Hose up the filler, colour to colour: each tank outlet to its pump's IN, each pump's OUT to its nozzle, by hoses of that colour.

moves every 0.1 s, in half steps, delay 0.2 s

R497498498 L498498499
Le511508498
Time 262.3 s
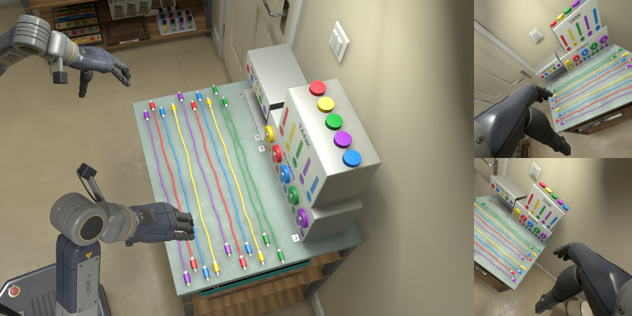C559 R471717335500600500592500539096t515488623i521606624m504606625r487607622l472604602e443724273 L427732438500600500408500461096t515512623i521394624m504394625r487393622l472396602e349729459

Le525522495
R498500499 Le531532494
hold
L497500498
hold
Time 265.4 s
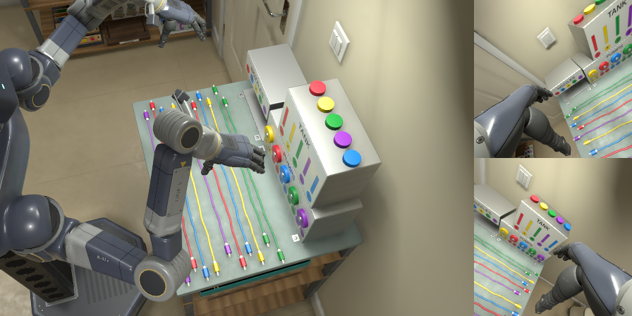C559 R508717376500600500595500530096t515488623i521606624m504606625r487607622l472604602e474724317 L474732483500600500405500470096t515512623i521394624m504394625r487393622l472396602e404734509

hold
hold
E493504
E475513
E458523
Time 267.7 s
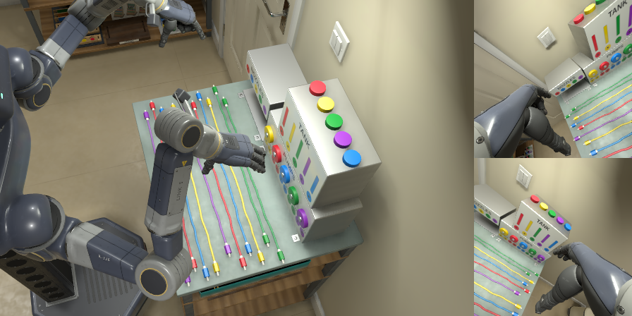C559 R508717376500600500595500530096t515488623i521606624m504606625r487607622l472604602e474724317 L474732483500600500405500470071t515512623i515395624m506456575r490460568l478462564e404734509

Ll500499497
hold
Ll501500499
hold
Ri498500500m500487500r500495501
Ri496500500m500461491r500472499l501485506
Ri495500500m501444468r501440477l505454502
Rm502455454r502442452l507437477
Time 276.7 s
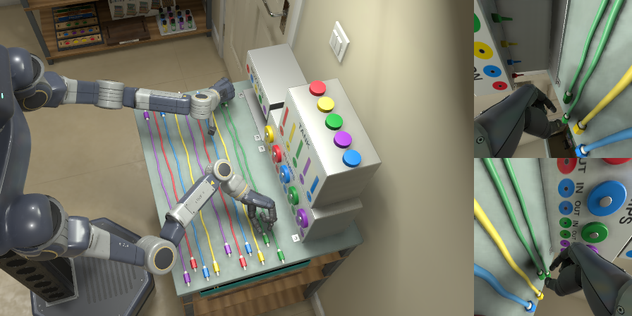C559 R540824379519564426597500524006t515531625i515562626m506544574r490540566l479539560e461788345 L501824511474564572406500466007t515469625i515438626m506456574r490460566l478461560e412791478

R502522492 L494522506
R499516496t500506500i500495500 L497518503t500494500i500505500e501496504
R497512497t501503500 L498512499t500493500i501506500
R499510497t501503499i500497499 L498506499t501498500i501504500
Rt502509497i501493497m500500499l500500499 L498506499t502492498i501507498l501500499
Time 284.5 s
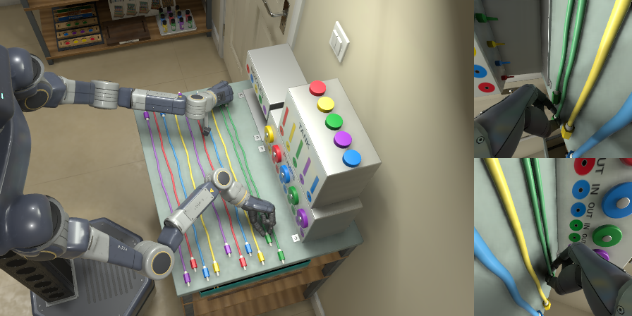C559 R542830379525564427595499533000t515536624i516557625m506545565r490543559l478541553e460790343 L501830514482564575403501476003t516467624i516441625m506456566r490459558l478460553e408794479

Rr500499503 Lm500500502r500500502l500499503
Rt500499500m500500502r500500502l500500502 Lr500500502l500500502
Ri500499500r500500501 Lm500500502r500500502
Rt500501500m500500501 Lm500500502r500500502
Lt500499500m500500502
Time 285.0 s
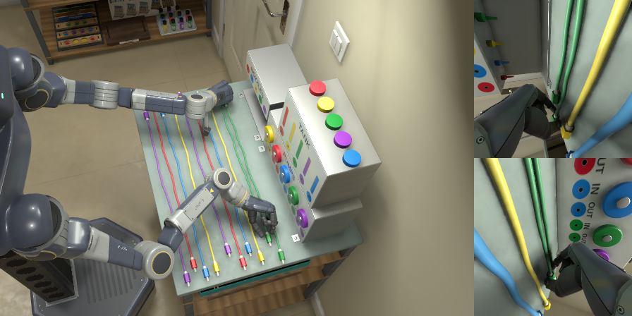C559 R542830379525564427595500533008t515530624i515564626m506543574r490540566l478539559e460790343 L501830514481564575403500475007t515470624i515437626m507457572r490460565l478461559e407794479

R496490501 L497490495
R493478502 L496478492
R492468504 L497468491
R494466505 L499462491
R495476503 L500474494
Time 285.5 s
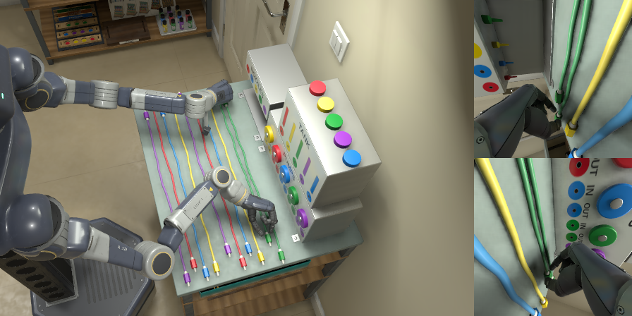C559 R541827379525564427595499533007t515531624i515563626m506543574r490540566l478539560e460790342 L501827513482564575403501476007t515469624i515437626m507457574r490460566l478461560e407794479

R497488501 L499490497
R498496499499500502500
hold
hold
hold
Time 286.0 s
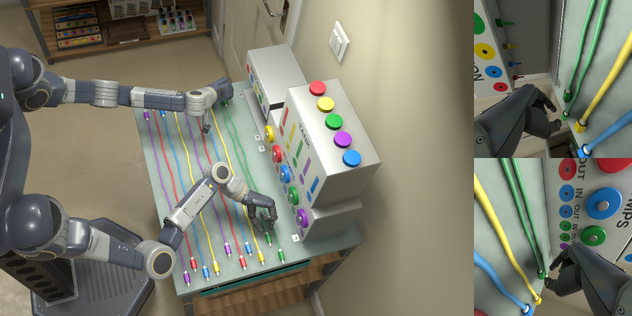C559 R540823380525564427595500533007t515531624i515563626m506543574r490540566l478539560e461789342 L501823512481564574403500476006t515469624i515437626m507457574r490460566l478461560e408793480

hold
R501504498501506498500 L498502499
R503510497501512498500 L500508500500502500500
R505514497500516500500 L502516501
R506518495500518500500 L503520503499502502500
R504524495500512500500 L501524504
R501524492t500504500i501494500 L498524506500502500500t500496500i501505500
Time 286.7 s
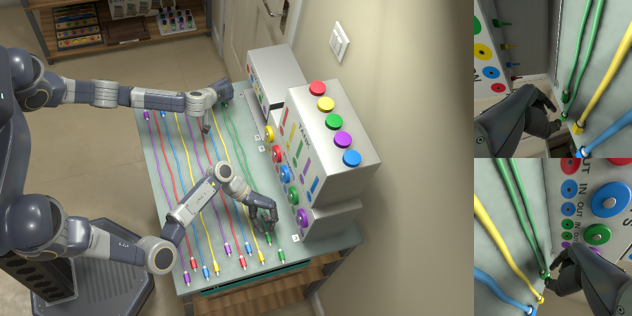C559 R541825380521564426596500527007t515531624i515563626m506543574r490540566l478539560e461788346 L502825512482564575403501476006t515469624i515437626m507457574r490460566l478461560e408793480

R497518495t500505500 L497518503i501506500
R497510497t500505500 L496508499t500498500i501507500
Rt501504499i501495498 L496504499t501498499i500504498
R499506497t502507498i502491497m500500498r500500498l501501498 L497504501t501493498i501508497m500500498r500499498l501499499
Rm500500497r500500497 Lm500500497l501499498
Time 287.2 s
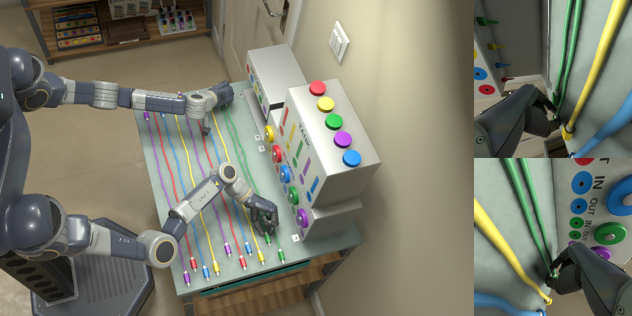C559 R542830379516564425598500520003t514534625i516560627m506543574r490540566l478539560e461788349 L502830513483564575403500478003t514467624i516440627m507457574r490460566l478461560e408794479

Rt501508498i502490498m500500497l501500497 Lt501493498i501507498m500500497r500500497l501500497
Rt500507498i501490497m500500497r500500497l500500498 L498502499t501493498i502508497m500500497r500500497l500500497
R497506495501502503500t500508497i501489496m500500497r500500497l500500498 Lt501492498i502509497m500500497r500500497
Rt501510497i502488496m500500497r500500497l500501498 Lt501491497i502510496m500500497r500500497l500500498
Rt501511497i502487496m500500497r500501497l500501498 Lt501490497i502511496m500500497r500499497l500499498
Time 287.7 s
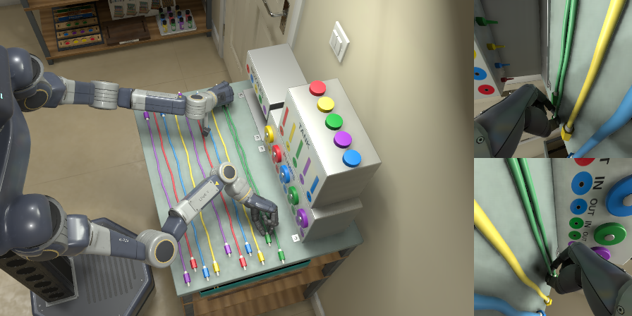C559 R542830379516564425598499520000t515536624i516557626m506544571r490540563l479539557e462787349 L502831513483564575403500478000t515464624i516443625m507457571r490460563l479461557e408794479

R495502496t501512496i502486495m500500497l500501498 L496500499t501489497i502512496m500500497l500499498
R493488496t501514495i503485494m500500497r500501498l500501498 L494486498t501488496i502513495m500500497r500499498l500499498
R492468493t501515495i503484494r500501498 L492466498t501487496i502515495r500499498l500499498
R488442492t501513496i503486495m500501498r500501498l500501498 L487440494t501486495i502515494m500499498
R478428489t500511497i501488496m500501498r500501498 L478428489
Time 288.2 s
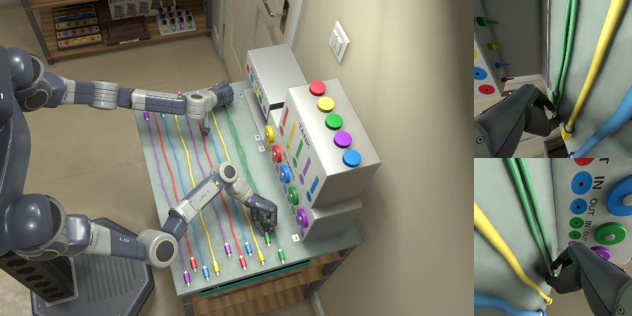C559 R542830379515564425598500519000t515537624i516556626m507544567r490541559l478541554e462788349 L502830513483564575403500478000t515463624i517444625m507456566r490459559l478460554e407794479

R458438474500498500500t500512496i501487495m500501498e496508461 L458438474500496500500m500499498r499499498l500499499e484502510
R437458459t501514495i502485494r500501499e480524443 L438456457500494500500
R423480446500498500500t501516495i503484494e461538437 L423478444500492500500
R416494440500498500500t501516494i503483493e446546439 L415492437500490500500
R413500437498498499500e435546441 L411498436502490501500
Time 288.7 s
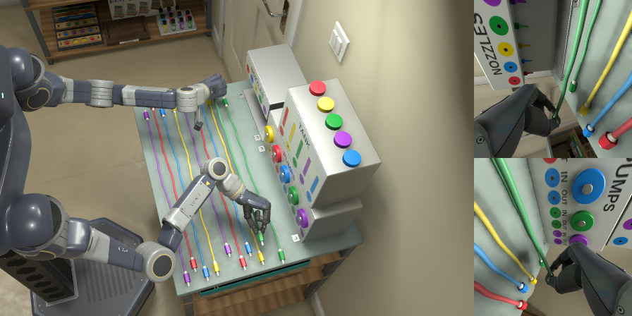C559 R533815374516565425598500521000t515537624i516556626m507545563r490543557l478542551e460790339 L493815508482565574403500476000t515463624i516444625m507455563r490458556l478458551e403796481

R414506439497498501500e427544447 L415504437502490501500
R425520445497498501500e420540456 L425518445499492502500
R442536456e420536468 L441534456499492502500
R472552476500498500500e444526486 L472552476
R500560494e471514497 L499560496
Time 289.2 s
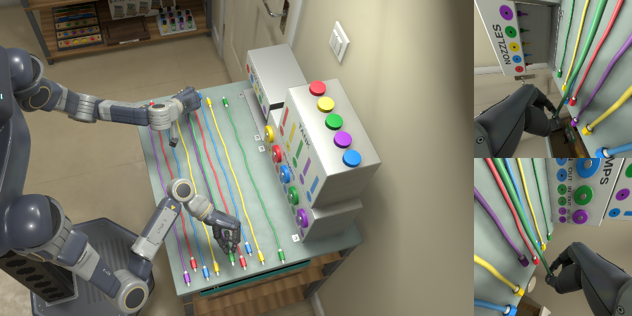C559 R511816358518564426597500523000t516537624i516556626m507545563r490543556l478542551e441803324 L471815491476565573405500468000t515463624i516444625m507455563r490457556l478458551e389805472

R508552501 L507554504
R504538501 L503540503
R498520499 L498520499
hold
Rt501514495i503485494
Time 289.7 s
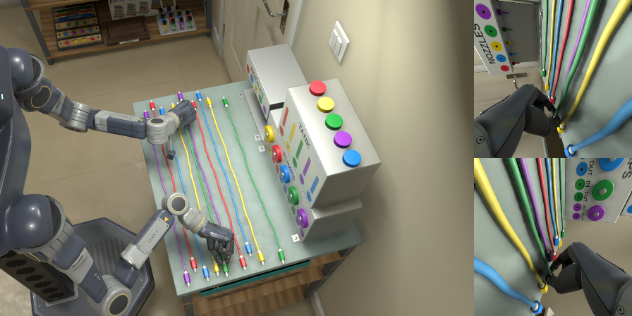C559 R509829355519564426597500524000t516537624i516556626m507545563r490543556l478542551e431807322 L468829489474564572406500466000t515463624i516444625m507455563r490457556l478458551e384809467

R498500499t501511497i502488496
hold
Rt500510497i501489496 L498502499
Rt500508498i501491497 L498504499
Rt500504498i500495498m500500502r500499501l501499501 L498504499t501491497i502509497m500500502r500501502l501501501
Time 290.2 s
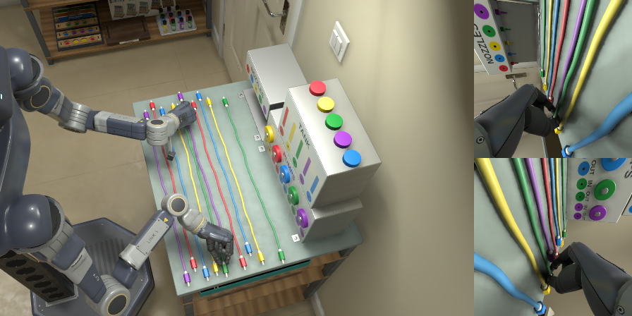C559 R508830355519564426597500524000t516537625i517556626m507545563r490543556l478542551e431807322 L468829489474564572406500466000t515463624i516444625m507455563r490457556l478458551e384809466

Rt499499499i499502499m500499503r500498505l500499503 Lt500501499i500498499m500500504r500502506l501503503
Rt500495500i499506500m500499509r500499506l500498504 L498502499t500507500i499491500m499501509l501503507
Rt500494500i499507500m500499505r500499504 Lt500508501i499490501m499501505l500501504
Ri499506500r500500502l500500502 Lt500508501i498490501m500500503r500500502l500500502
Rm500500502r500500502l501500502 Lt501506501i499492501m500500502r500500502l500500502
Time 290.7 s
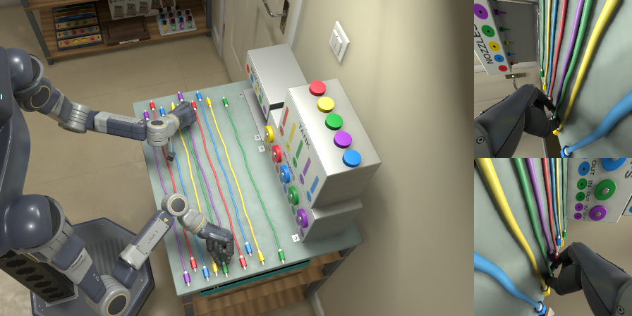C559 R508830355519564426597500524002t515535624i516558625m507544567r490541561l478540554e431807322 L468830489474564572406500466001t515465623i516442624m507456568r490460561l479461555e384809466

Rt500499500i500501500r500500502
Rr500500502l500500502 Lt501503500m500500502r500500502
Rm499500502r500500502l500500502 Lm500500502r500500502l501500501
Rt500501500 Lt501501500i500499500r500500502l501500501
Rm500500502r500499501
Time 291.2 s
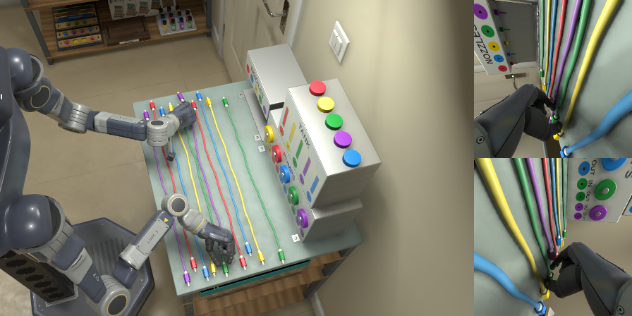C559 R508830355519564426597500524009t515530624i515564626m507544572r490541564l478540557e431807322 L468830489474564572406500466014t514473624i515433625m506456572r490460564l478461559e384809466

Rr500499501 Lt502499501i500501500
Rl501499501 L497498501
R498496499 L498494499
R497482501 L499480497t501498500i500501500
R503466505 L503464499i500502500
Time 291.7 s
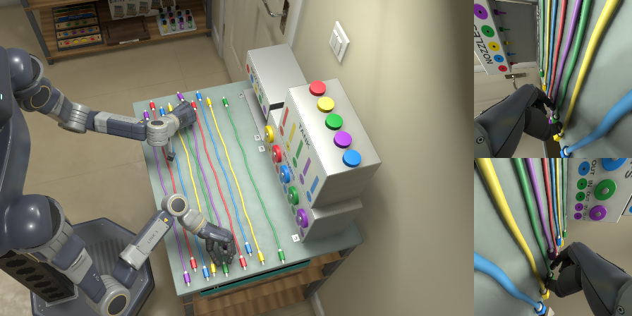C559 R508830355519564426597500524008t515531624i516564626m506544574r490540566l479539559e431807322 L468830489474564572406500466014t515474625i515433625m506456574r490460566l479461560e384809466

R524458510500502500500 L524456503
R551458516 L549458505t499499500
R579472523500502500500 L575472514
R597488525500504500500i500499500e585452531 L595488520t499498500i500501500
R602494524e578448538 L600494521t500494499i501506499
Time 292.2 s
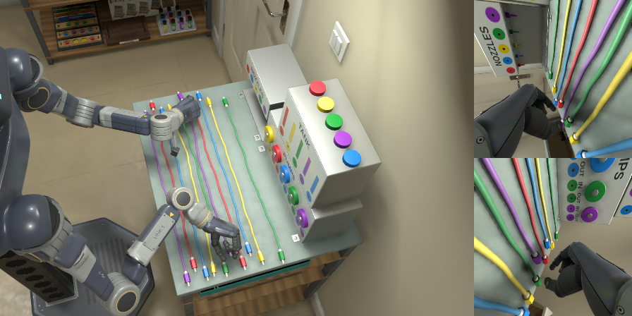C559 R514822357518564425597500523008t515531624i516564626m506544574r490540566l479539560e440803324 L474821489474564572406500466011t516472625i515434626m506456574r490460566l479461560e392805471

R600496523501502498500e568448543 L598496521t500498500i500503500
R593500523501502498500 L590500520501500498500
R583504522 L580506519t500501500
R562510516 L560512517
R541514509 L538514512
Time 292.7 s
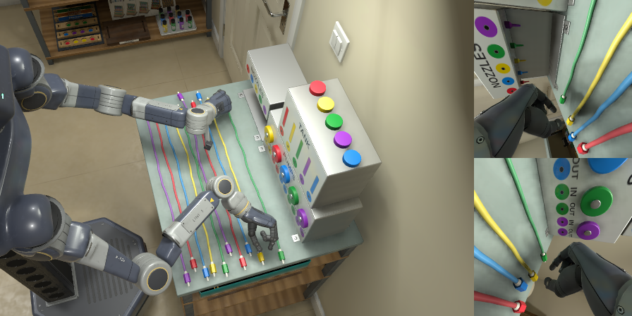C559 R541820364515564425598500520008t515531624i516563626m506544574r490540566l479539560e460790335 L501820495473564572406499465006t515469625i515438625m506456574r490460566l479461560e415792473

R518508504 L517510507
R502502501
hold
R499500497500500500500 L496498499
hold
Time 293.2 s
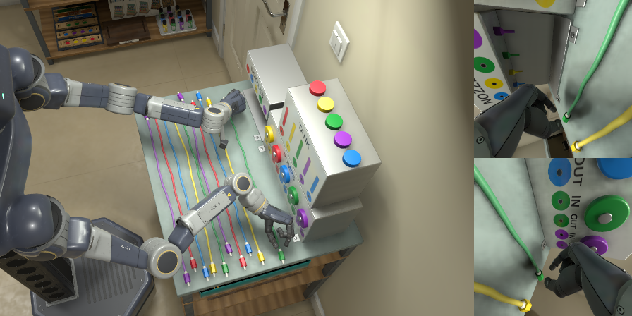C559 R552823367515564425598500520008t515531624i516563626m506544574r490540566l479539560e465784342 L511823498473564572406500465007t515469624i515437626m506456574r490460566l479461560e423787470

R498498499
hold
hold
R499508496500502500500 L497508501
R502516494500504500500 L497516503500502500500
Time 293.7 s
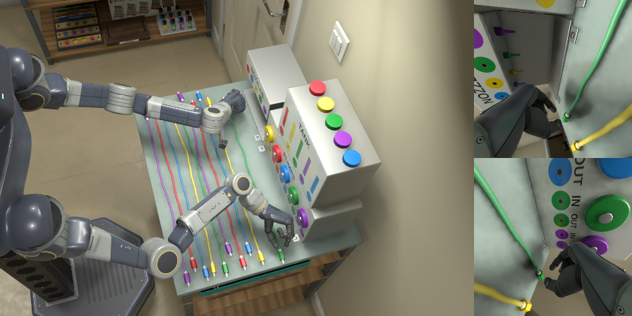C559 R552823367515564425598500520008t515531624i516563626m506544574r490540566l479539560e465784342 L510823497474564572406500466007t515469624i515437626m506456574r490460566l479461560e423787471

R504522495500506500500 L496522507
R502524492 L495524509
R500520494 L496522505
R497516495t500503500i500495500 L497516501t500496500i501505500
R497512497t499504500 L497510501t500495500i501506500
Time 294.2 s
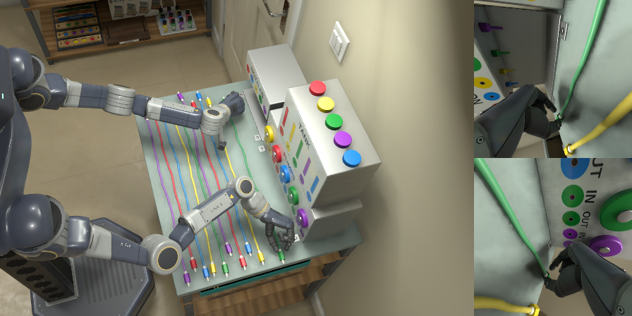C559 R553828366513564424599500517008t515531624i516563626m506544574r490540566l479539560e465784345 L510828499474564572406500466007t515469624i515437626m506456574r490460566l479461560e422788470

R496508499t500499500i501494500 L497508501t500495500i501506500
R498506499t501502500i501496499 Lt500498499i500503499
Rt502507498i501492497m500500498r500500498l500501499 L497504501t502492497i501508497m500500499r500500499l500500499
Rt502508498m500500497r500500497l500500498 Lm500500497r500500497l500500498
Rt501509498i501493498m500500497l500500497 Lt501492498i501507498l500500497
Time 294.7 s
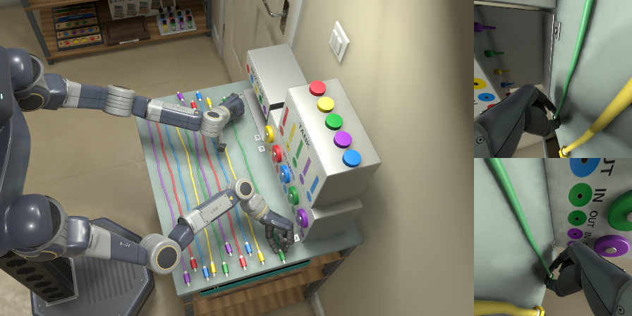C559 R553830365513564424599500517005t514532624i516559626m506544574r490540566l479539560e464785345 L510830499475564573406500467002t514466624i516442626m506456574r490460566l479461560e422788470

Ri502492498m500500497r500500497 Lt501492498i501508497m500500497r500500497
Rt501509498i502490497m500500497l500501498 Lt501491498i501509497m500500497r500500497l501499498
Rt501510497i502489496m500500497r500500497l500501498 Lt501490497i502510496m500500497l501499498
Rt501512497i502488496m500500497l500501498 Lt501489497i502511496m500500497r500499497l501499498
R498498499500500500500t501513496i502487495m500500497r500501498l500501498 Lt501488496i502513495m500500497l500500498
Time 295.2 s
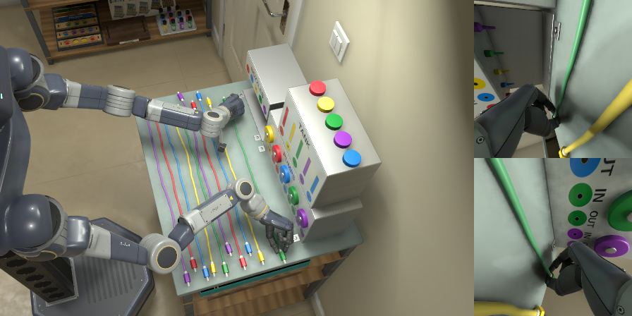C559 R553830365513564424599500517003t515534624i516558626m507544570r490540562l479540556e464785345 L510831499475564573406500467000t515463624i516443625m506456569r490460561l479460556e422788469

Rt501514496i502486495m500500497r500501498l500501498
Rt501513495i502487495m500500497r500501498l500501498 Lt502486495i503515494m500500497r500499498l500499498
Rt502514495i503486495r499501498l500501498
Ri502487495m500500498
Rt501511496i501491496m500500501r499500500l500499500 Lm500499498r500499498l500499498
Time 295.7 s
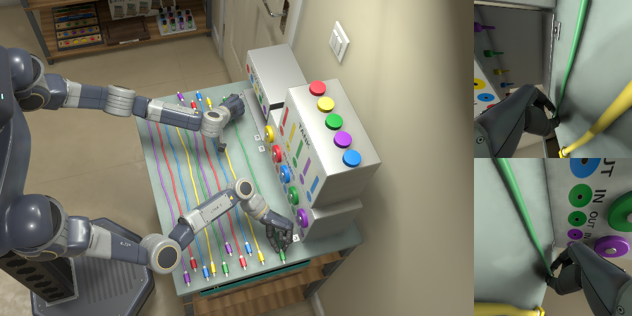C559 R553830366513564424599500517000t515536624i516554624m507544565r490541558l478541553e464785345 L510831499475564573406500467000t515463624i516444625m507455565r490458558l478459553e422789470

Rt500503499i499500499m500499505r500498503l501498503
Rt500497501i499507501m500498506r500499507l501498506
Rt500495501i499508501m499500507l500499504
Ri499508501r500500504
Rt500496500i499506501m500501503r500500502l500500502
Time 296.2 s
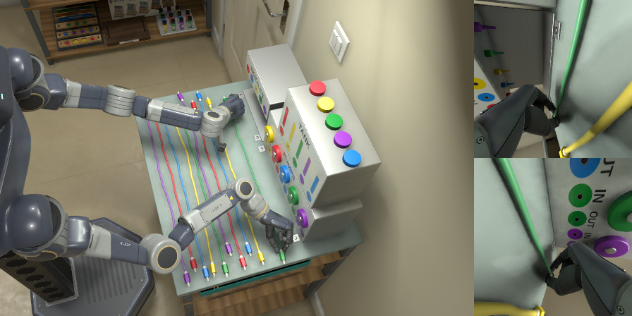C559 R553830366513564424599500517001t515534624i516558625m507543570r490540563l479539556e464785345 L510830499475564573406501467000t515463624i517444625m507454563r490457556l478458551e422788470

Rt500498500i500501500m500500502r500500502
Rt500500499
Rt500501500l501500501
hold
hold
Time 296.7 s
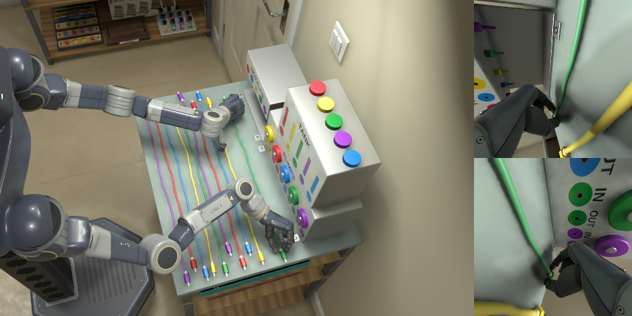C559 R553830365513564424599500517008t515530624i516563625m506543574r490540566l478539559e464785345 L510830499475564573406501467000t515463624i517444625m507454563r490457556l478458551e422788470

hold
R497488503
R494476505
R496466507502502501500
R496464507
R496474505500500500500
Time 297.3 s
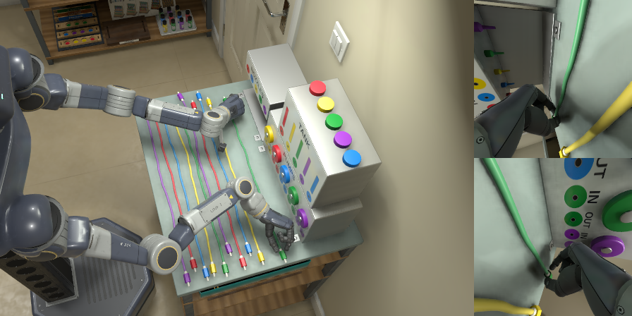C559 R553828366513564424599500517007t515531624i516563625m506543574r490540566l479539559e465784345 L510830499475564573406501467000t515463624i517444625m507454563r490457556l478458551e422788470

R497490501
hold
hold
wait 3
R499504497500494500500
R499512496500488500500
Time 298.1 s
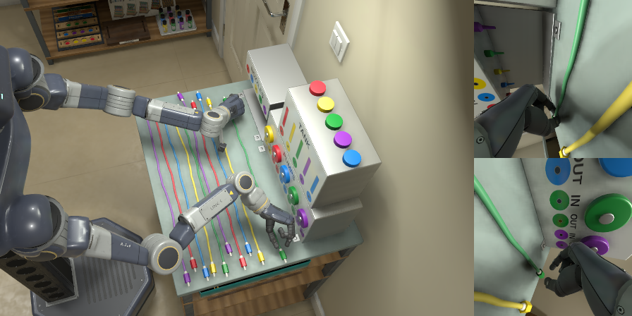C559 R552823367513564425599500516007t515531624i516563625m506543574r490540566l479539559e465783345 L510830499475564573406501467000t515463624i517444625m507454563r490457556l478458551e422788470

R498518493500484500500
R500520494500484500500
R500524494500488500500
R500524494t500504500i500496500
R499518497t500505500
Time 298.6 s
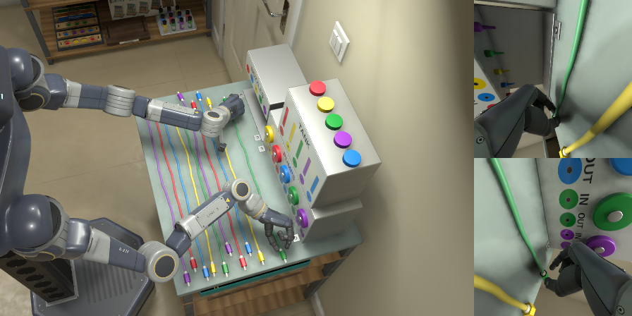C559 R553827366520564426596500527007t515531624i516563625m506543574r490540566l479539559e463787340 L510830499475564573406501467000t515463624i517444625m507454563r490457556l478458551e422789470

R498510499t500501500i500495500
R498506499t501505499i500496499r500500499
Rt503511497i502491497m500500497r500500497l500500498
Rt504517494i503486494
Rt504517494m500500497r500500497l501500497
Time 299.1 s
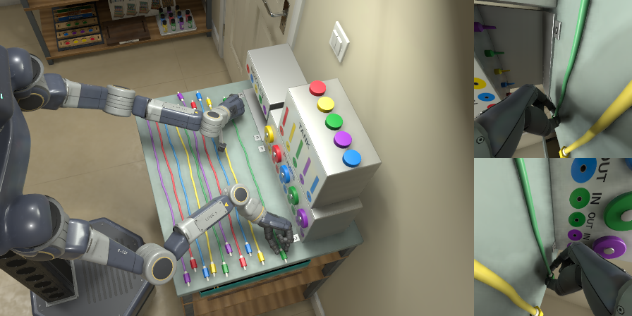C559 R553830366522564427596500529005t514532625i515561626m506543574r490540566l479539559e462788339 L510830499475564573406501467000t515463624i517443625m507454563r490457556l478458551e422788470

Rt503517495i502485495m500500497r500500497
Rt502512496i501488496m500500497r500500497l501501498
Rt502513496i502487496m500500497r500500497l500500498
Rt502514495i502486495m500500497r500500497l500500498
R498500499500500500500
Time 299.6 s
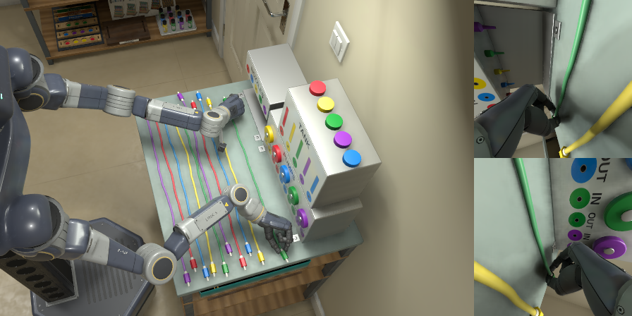C559 R553830366523564427596500529001t514535624i516559625m506544570r490540562l479540556e462788340 L510830499475564573406501467000t515463624i517444625m507454563r490457556l478458551e422788470

Rm500500497r500501497l500501498
hold
Rm500500497l500501498
R498498499m500501498r500501499
Rm500501498l500501499
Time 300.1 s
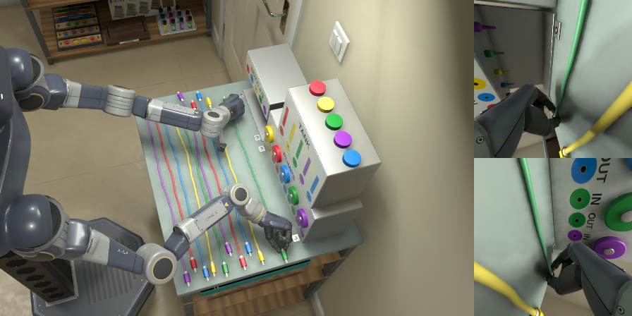C559 R553830366523564427596499529000t515538623i516556624m506544565r490541557l478541552e462788339 L510830499475564573406501467000t515463624i517444625m507454563r490457556l478458551e422788470

Rt502512496r500501499
hold
Ri502488496r500501499
Rt502510497i502490497m500500501r500501500l500500501
Rt501503499i500497499m500498504r500499504
Rt500496501i499504501m500500506r500498508l501498504
